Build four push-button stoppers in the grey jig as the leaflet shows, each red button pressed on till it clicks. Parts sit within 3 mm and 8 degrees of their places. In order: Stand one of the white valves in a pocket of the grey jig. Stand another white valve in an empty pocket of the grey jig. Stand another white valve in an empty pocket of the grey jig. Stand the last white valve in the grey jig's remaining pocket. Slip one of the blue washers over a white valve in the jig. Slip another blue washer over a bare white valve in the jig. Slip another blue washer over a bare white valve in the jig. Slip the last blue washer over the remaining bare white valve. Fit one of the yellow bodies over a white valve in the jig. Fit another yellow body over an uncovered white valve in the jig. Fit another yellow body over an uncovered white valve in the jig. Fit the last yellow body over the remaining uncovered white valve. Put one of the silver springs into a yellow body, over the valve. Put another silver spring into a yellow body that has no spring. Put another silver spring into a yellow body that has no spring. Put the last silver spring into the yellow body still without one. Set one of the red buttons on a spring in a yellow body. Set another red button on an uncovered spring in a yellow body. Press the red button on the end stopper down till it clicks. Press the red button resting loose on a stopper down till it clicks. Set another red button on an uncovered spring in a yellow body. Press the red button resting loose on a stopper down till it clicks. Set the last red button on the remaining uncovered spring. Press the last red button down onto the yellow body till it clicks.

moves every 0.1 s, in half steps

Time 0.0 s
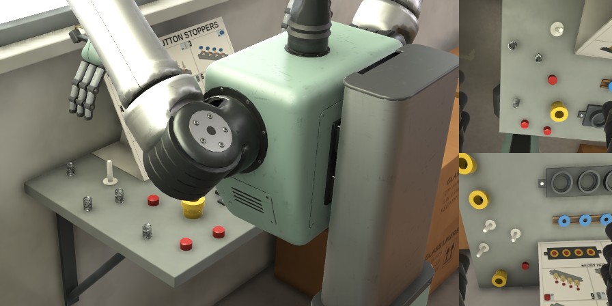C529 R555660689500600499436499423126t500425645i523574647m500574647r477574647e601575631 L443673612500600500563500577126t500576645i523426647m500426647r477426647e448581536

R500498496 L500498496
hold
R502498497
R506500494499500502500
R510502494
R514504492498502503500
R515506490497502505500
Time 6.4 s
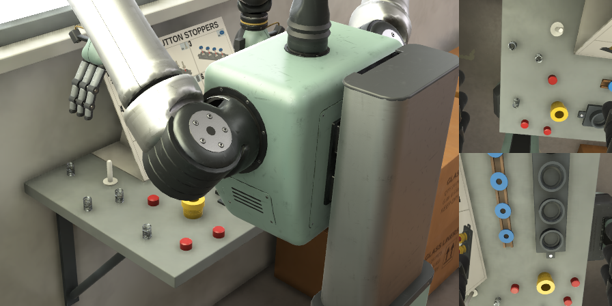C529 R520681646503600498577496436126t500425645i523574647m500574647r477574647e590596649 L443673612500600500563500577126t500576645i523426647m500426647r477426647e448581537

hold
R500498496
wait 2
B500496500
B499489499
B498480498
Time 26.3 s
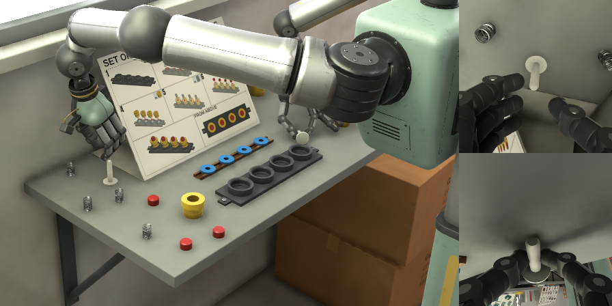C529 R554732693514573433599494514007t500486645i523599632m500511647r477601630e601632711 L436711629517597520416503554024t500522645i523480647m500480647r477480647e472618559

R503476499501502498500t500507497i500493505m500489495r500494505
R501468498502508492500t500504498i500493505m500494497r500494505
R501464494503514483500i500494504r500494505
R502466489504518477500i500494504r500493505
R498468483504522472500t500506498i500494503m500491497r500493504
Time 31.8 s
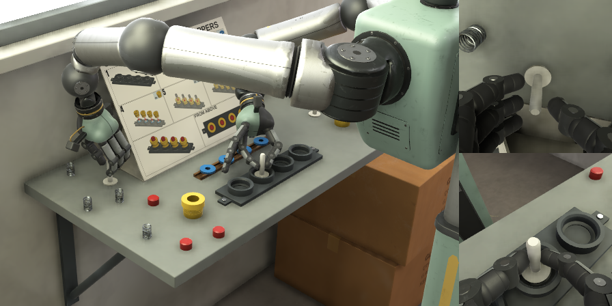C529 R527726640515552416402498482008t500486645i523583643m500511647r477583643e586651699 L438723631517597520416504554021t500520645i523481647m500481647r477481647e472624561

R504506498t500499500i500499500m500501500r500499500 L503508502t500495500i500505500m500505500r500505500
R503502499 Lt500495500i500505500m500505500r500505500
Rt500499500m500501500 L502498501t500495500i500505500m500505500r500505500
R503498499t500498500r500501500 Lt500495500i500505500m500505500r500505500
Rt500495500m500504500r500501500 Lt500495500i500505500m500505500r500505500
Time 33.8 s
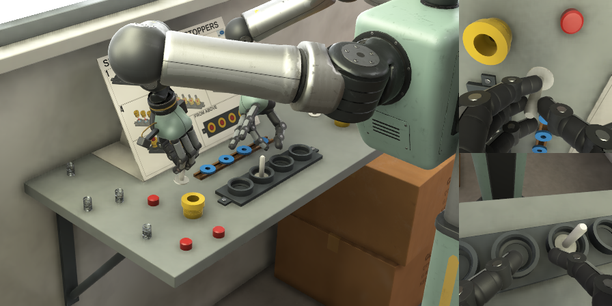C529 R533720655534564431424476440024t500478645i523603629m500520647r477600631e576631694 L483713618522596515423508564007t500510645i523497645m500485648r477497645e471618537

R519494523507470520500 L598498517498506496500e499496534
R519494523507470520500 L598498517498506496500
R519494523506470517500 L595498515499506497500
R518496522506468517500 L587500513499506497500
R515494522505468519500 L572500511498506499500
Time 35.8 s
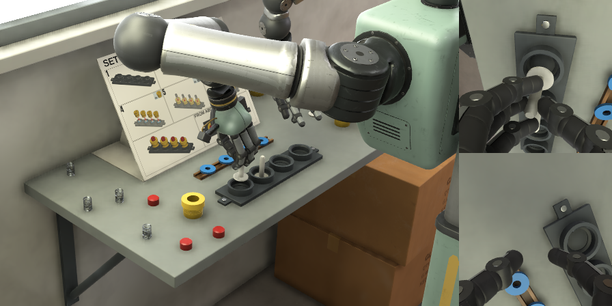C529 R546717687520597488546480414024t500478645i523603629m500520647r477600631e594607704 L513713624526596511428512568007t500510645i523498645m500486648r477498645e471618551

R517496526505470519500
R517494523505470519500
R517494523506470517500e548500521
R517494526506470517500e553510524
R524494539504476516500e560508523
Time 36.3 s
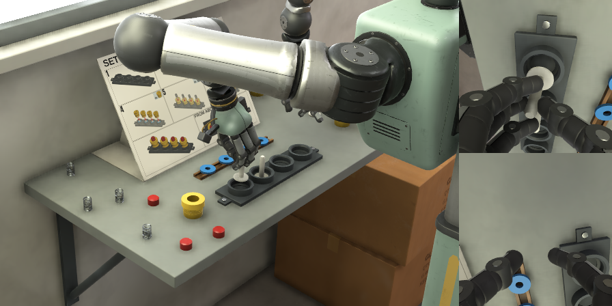C529 R550716694505600497571494430024t500478645i523603629m500520647r477600631e608606710 L513714624526596511428512568007t500510645i523498645m500486648r477498645e471618551

R535490564503486511500e567518524
R544488583
R551490592500498500500
R550488593
R547488587
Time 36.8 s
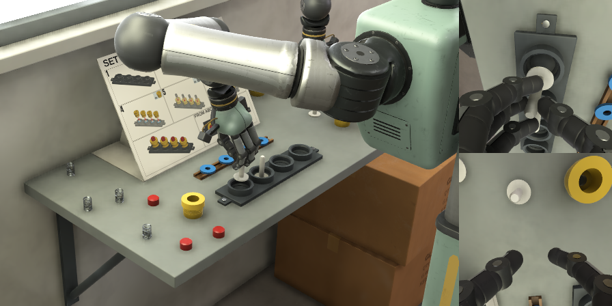C529 R562713718502600497575496433024t500478645i523603629m500520647r477600631e626608715 L513714624526596511428512568007t500510645i523498645m500486648r477498645e471618551

R539488573
R530492552e523510504
R517494531e511516504 Lm500515494
hold
hold
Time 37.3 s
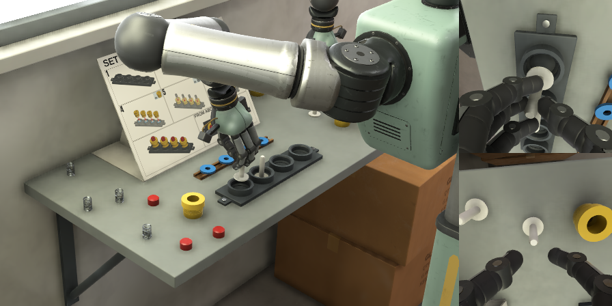C529 R567712728502600497575496433024t500478645i523603629m500520647r477600631e633610716 L513714624526596511428512568007t500510645i523498645m500486648r477498645e471618551

hold
hold
hold
R499496497 L499500497
hold
hold
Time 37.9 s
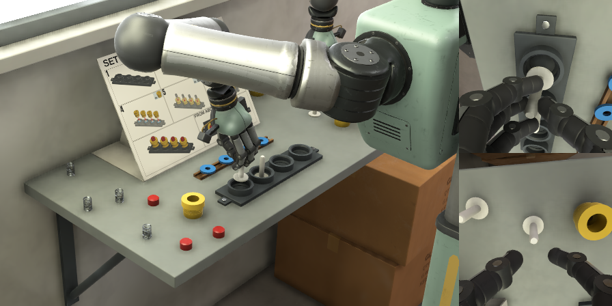C529 R567711728503600498575496433024t500478645i523603629m500520647r477600631e632610716 L513714624526596511428512568007t500510645i523498645m500486648r477498645e471618551

hold
Rt500498501i500499501m500502500r500502498 L501498498
Rt500486504i500493506m500514503r500496503
Rt500471505i500483512m500528503r500490507
Rt500457501i500476515m500543501r500483511
Rt500460497i500478512m500541497r500481510
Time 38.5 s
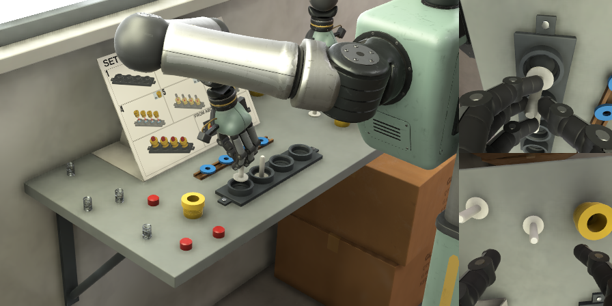C529 R567711728503600498574496433089t500448650i523584642m500554651r477583643e632610716 L513714624526596511428512568007t500510645i523498645m500486648r477498645e471618551

Rt500472496r500487506
Rr500495501
Rt500489497r500501498
Rt500494498m500502499r500502497
Rt500500498i500496500m500498499r500501496 L499504497499500497500
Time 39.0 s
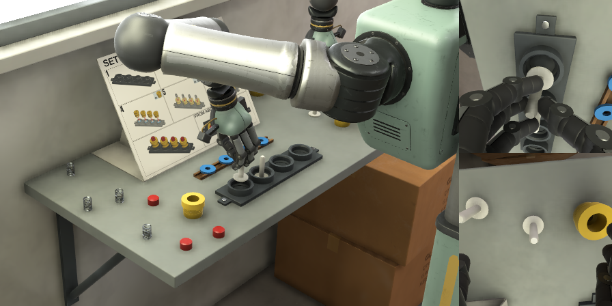C529 R567711728503600498574496433126t500425645i523574646m500573647r477570650e632610716 L513714624526596511428512569007t500510645i523498645m500486648r477498645e471618551

Rt500506499i500493500m500494499r500497496 L498516499497500494500
Rt500509500i500491500m500491500r500494498 L497526498495500493500e502510517
Rt500510500i500490500m500490500r500492499 L498530499
Rt500510500i500490500m500490500r500490500 L500526500t500496499m500509497
Rt500508500i500489500m500489500r500490500 L501516498t500499500m500501500
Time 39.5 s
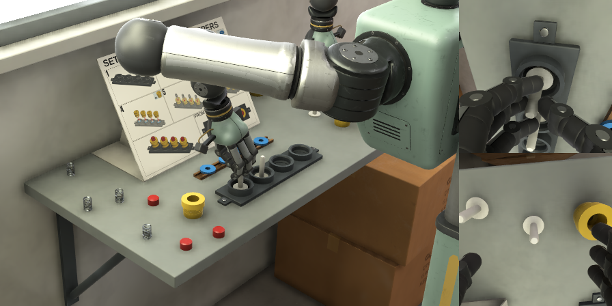C529 R567711728503600497574496433103t500438646i523559647m500559647r477559647e632610716 L513721624530595508429517568008t500511645i523498645m500486648r477498645e471621553

Rt500506500i500489500m500489500r500489500 L501506498t500501500i500499500m500499500r500499500
Rt500506499i500489500m500489500r500489500
Rt500506499i500489500m500489500r500489500 Lt500501499i500498500m500499499r500498500
Rt500507499i500488500m500489500r500489500 Lt500501499i500498500r500498500
Rt500508500i500488500m500488500r500489500 Lt500505499i500495500m500496499r500495500
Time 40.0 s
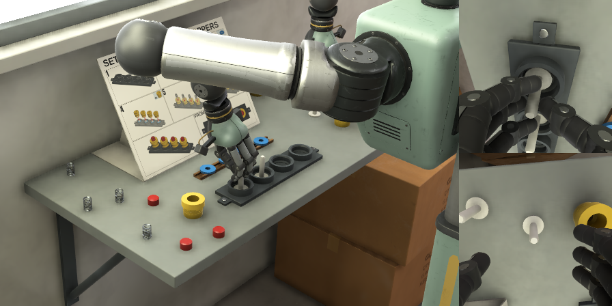C529 R567711728502600498574496433078t500447645i523542647m500543647r477543647e632610716 L513721624530595508429516568012t500513645i523496645m500483647r477496645e470622553

Rt500510500i500488500m500488500r500488500 Lt500508500i500488501m500494499r500488501
Rt500510500i500488500m500488500r500488500 L501490498t500503500i500493501m500499499r500493501
Rt500510500i500488500m500488500r500488500 L497472501499500502500t500504501i500492502m500498500r500492502
R501508498t500510500i500488500m500488500r500488500 L488460514499500506500t500506500i500491501m500496500r500491501
R501532498t500510500i500493500m500493500r500493500 L473462535496500514500t500509500i500489501m500493500r500489501
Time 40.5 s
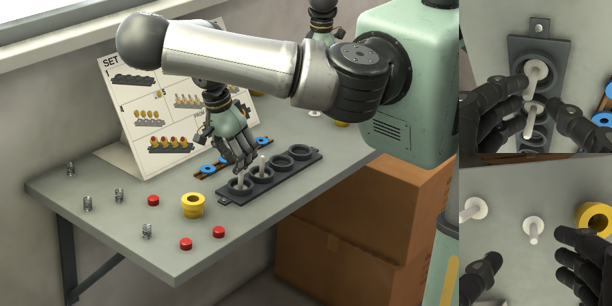C529 R567713728502600498574497433048t500460645i523525647m500525647r477525647e632611716 L510715627527596508428514568025t500520645i523483646m500478647r477483646e471619554

R501548498t500511500i500495500m500495500r500494500 L459474555493500521500t500511500i500488500m500490500r500488500
R500552500t500512500i500496500m500496500r500496500 L449488568490500526500t500512500i500488500m500489500r500488500
R500540500t500505500i500495500m500495500r500494500 L449502568490500526500t500510500i500490500m500491500r500490500
R501522498t500505500i500495500m500495500r500494500 L453518561493500524500i500493500m500495500r500493500e535492592
R502508497t500506500i500495500m500495500r500494500 L463526544496500519500m500499500
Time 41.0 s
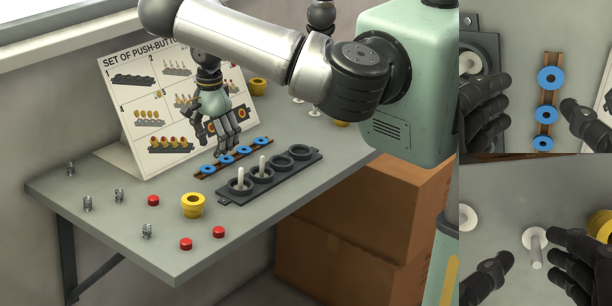C529 R567724729503600497575496433030t500470645i523518647m500518647r477518647e630616717 L497716644505600499426505567050t500534645i523468646m500466647r477468646e478613577

Ri500495500m500495500r500494500 L481528521498500511500
Rt500506500i500495500m500495500r500494500 L493524505
R497496498t500506500i500495500m500495500r500494500 L498510499501500503500
Rt500506500i500494500m500494500r500494500
Rt500506500i500494500m500494500r500494500 L501498498
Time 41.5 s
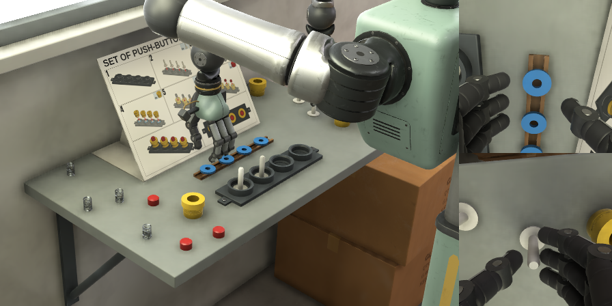C529 R566724729502600497575496433014t500479645i523511647m500511647r477509647e629616717 L495720646502600498426502567050t500534645i523467646m500466647r477467646e480615582

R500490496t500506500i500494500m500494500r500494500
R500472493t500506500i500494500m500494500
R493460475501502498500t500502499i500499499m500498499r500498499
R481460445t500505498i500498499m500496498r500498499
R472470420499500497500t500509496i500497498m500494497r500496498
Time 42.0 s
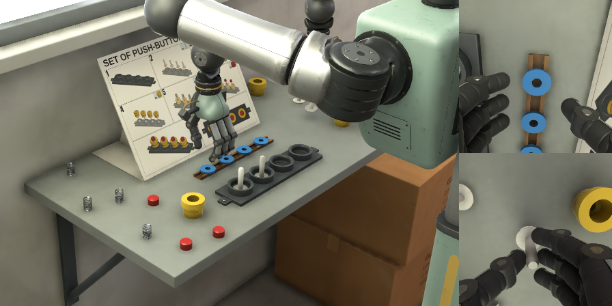C529 R564716720503600498574496433008t500483645i523505646m500509647r477504646e629613716 L495720646502600499426502567050t500534645i523467646m500466647r477467646e480615582

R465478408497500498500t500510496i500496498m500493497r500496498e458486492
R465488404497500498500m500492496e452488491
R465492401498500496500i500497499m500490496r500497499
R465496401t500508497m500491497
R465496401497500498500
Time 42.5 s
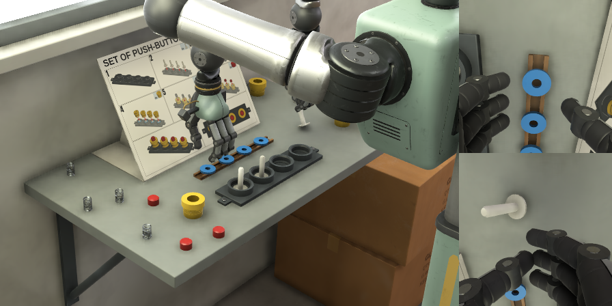C529 R554714694506600496574493433000t500490642i523501644m500504646r477499645e617611714 L495720646502600499426502567050t500534645i523467646m500466647r477467646e480615582

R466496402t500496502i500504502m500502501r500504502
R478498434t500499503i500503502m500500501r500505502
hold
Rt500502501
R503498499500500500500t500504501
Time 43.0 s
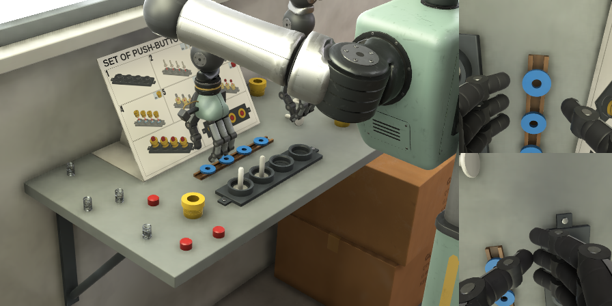C529 R550714684506600495574492433000t500489645i523504646m500505647r477504646e609612712 L495720646502600499426502567050t500534645i523467646m500466647r477467646e480615582

Rt500505500
Rt500498502i500510504m500506502r500510504
Rt500477507i500533507m500524506r500533507
Rt500457506i500569500m500543505r500569500
Rt500446500i500582483m500550500r500582483
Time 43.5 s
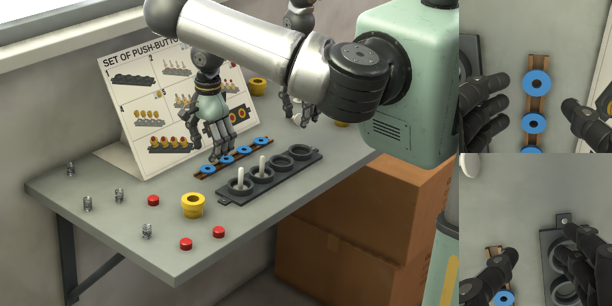C529 R550714683506600495574492433053t500465653i523551653m500535654r477551654e609611711 L495720646502600499426502567050t500534645i523467646m500466647r477467646e480615582

Rt500453495i500564477m500544495r500564477
Rt500471494i500535481m500530493
Rt500482494i500516489m500517495r500516488
Rt500489495i500507494
Rt500495497m500501499
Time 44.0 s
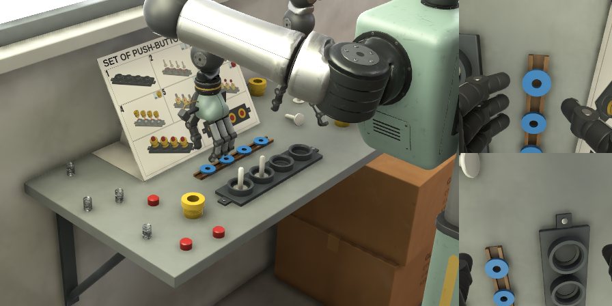C529 R550714683506600495574492433126t500426646i523601630m500573647r477601630e609611711 L495720646502600499426502567050t500534645i523467646m500466647r477467646e480615582

R501500505499494502500t500502499m500496500
R502502513497484501500t500507500m500492500
R501504522496474502500t500509500m500490500
R500504528495470504500t500510499m500490499
R503504532495468501500t500509499i500504496m500490499
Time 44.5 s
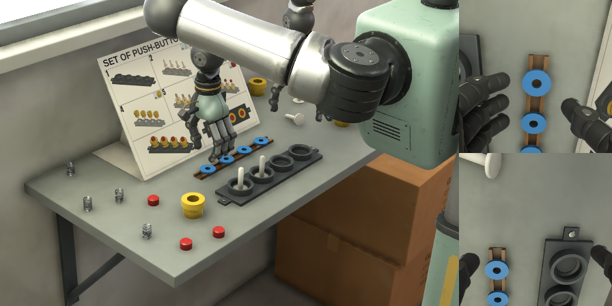C529 R550715689506600493586491449106t500436645i523598633m500560647r477602629e611612712 L495720646502600499426502567050t500534645i523467646m500466647r477467646e480615582

R503506532495466501500t500507500m500490500
R502506529495464504500t500506500m500490500
R502504529495466504500t500507500m500489500
R501504531494466503500t500507500m500488500
R501506531494466503500t500508500m500488500
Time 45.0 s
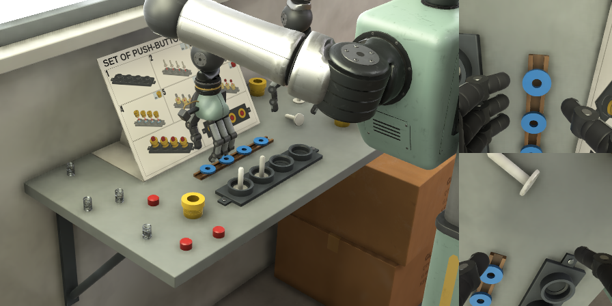C529 R550717698506599488598492481081t500446645i523598633m500544647r477602629e613612713 L495720646502600499426502567050t500534645i523467646m500466647r477467646e480615582

R502506529496466502500t500508500m500488500
R502504529496466502500t500509500m500488500e489494496
R502504529494466503500t500509500m500488500
R501504531495466504500t500509500m500488500
R501506531495466504500t500509500m500488500e491514499
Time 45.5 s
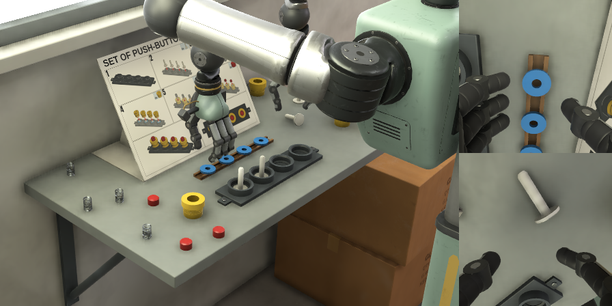C529 R550719707507599486599495514051t500457645i523598633m500526647r477602629e612611712 L495720646502600499426502567050t500534645i523467646m500466647r477467646e480615582

R502506529495466501500t500509500m500495500e488518500
R502506529495466501500t500510500m500496500
R499504530495466504500t500511500m500498500
R502504529495468504500t500512500
R501504526496470502500e483516497
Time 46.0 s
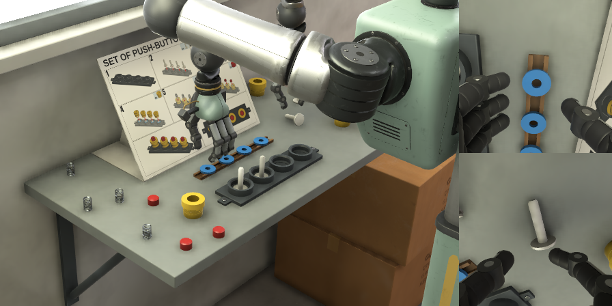C529 R551720715510598483589499545032t500471646i523598633m500521647r477602629e609613712 L495720646502600499426502567050t500534645i523467646m500466647r477467646e480615582

R501502519497476501500t500504498i500504497m500494498r500499501e485518498
R502502513497484501500t500502499i500504496m500499500r500501500
R500500507499490502500t500504499i500504496
Ri500502498m500498500r500500501
Rt500507499i500497503m500491497r500495504
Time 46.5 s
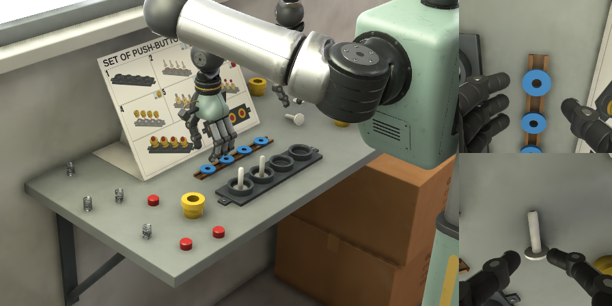C529 R550721718511598482584501555023t500477644i523602629m500518646r477603629e607615712 L495720646502600499426502567050t500534645i523467646m500466647r477467646e480615582

Rt500501500i500501499m500502500r500499500
Rt500501501i500501499m500504501r500502498
R503508495500496500500r500502498
R503522490501492498500i500504497r500502498
R503528490r500503498
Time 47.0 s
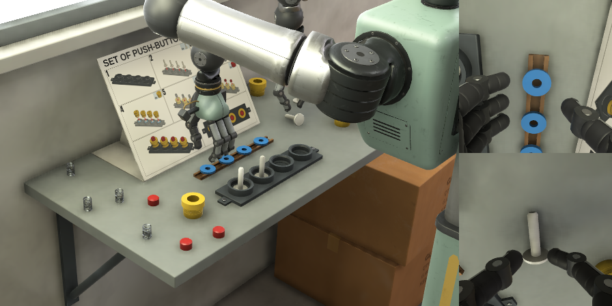C529 R551725717512598483582500558023t500478645i523601630m500519646r477597634e606617712 L495720646502600499426502567050t500534645i523467646m500466647r477467646e480615582

R501526494500498500500i500502498r500503498
R503526495r500504497
R505526496t500502500m500499500r500503497e496534502
R502520497t500505500m500496500e500532504
R502514497t500506500m500495500
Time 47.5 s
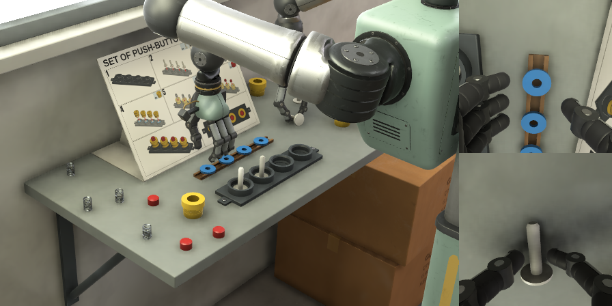C529 R551732717512598483581500558019t500481645i523603629m500518647r477601630e606623712 L495720646502600499426502567050t500534645i523467646m500466647r477467646e480615582

R501506498t500506500m500495500
Rt500506500m500495500
Rt500506500m500495500
Rt500506500m500495500
Rt500503499m500495498
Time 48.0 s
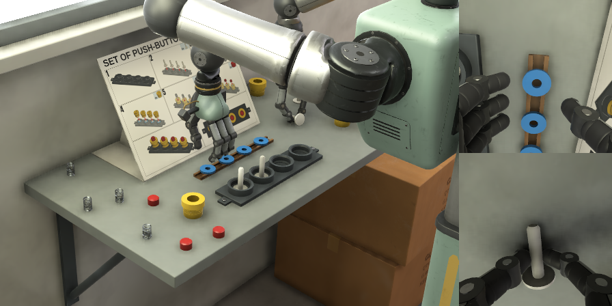C529 R551732717512598483581500558009t500487646i523603629m500513648r477602629e606624712 L495720646502600499426502567050t500534645i523467646m500466647r477467646e480615582

Rt500506497i500495504m500489495r500496504
Rt500509495i500494505m500483492r500494505
R502496497t500510495i500494505r500494505
R502478497t500511495i500494505m500483492r500494505
R501454498500502500500i500494505m500483493r500494505
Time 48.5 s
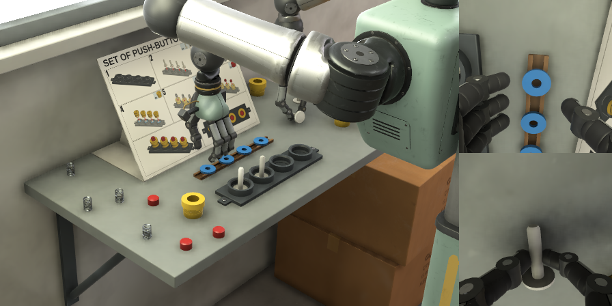C529 R551729717512598483582500558007t500488645i523595635m500512646r477596635e606623713 L495720646502600499426502567050t500534645i523467646m500466647r477467646e480615582

R501450491500512500500i500493505r500493505
R502464485500524500500i500493504
R503478483500532500500
R501488482500536500500i500494504r500496502
R500492479500536500500i500493504r500495503
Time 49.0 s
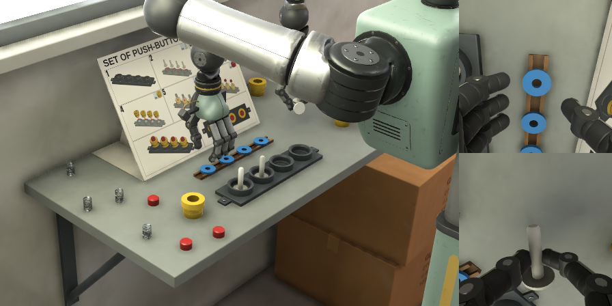C529 R551722713507598481594500534007t500488645i523586641m500512647r477587641e613620714 L495720646502600499426502567050t500534645i523467646m500466647r477467646e480615582

R502494480500534500500
R502496480498534499500i500497501r500495503
R500498479498534499500i500498501
R502500480500534500500i500497501r500498501
R499500481500534500500
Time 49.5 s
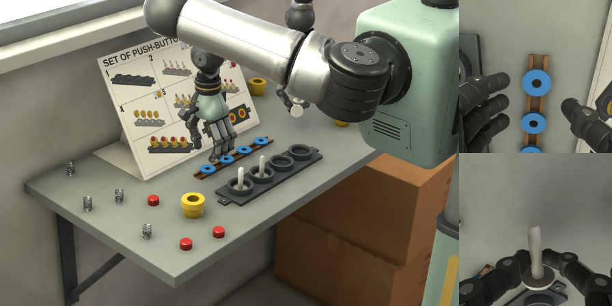C529 R551722708501598479600500502007t500488645i523579644m500512647r477582644e619622716 L495720646502600499426502567050t500534645i523467646m500466647r477467646e480615582

R502504480500536500500
R502506480500534500500
R501510482500534500500
R501514482500532500500
R502520485500524500500
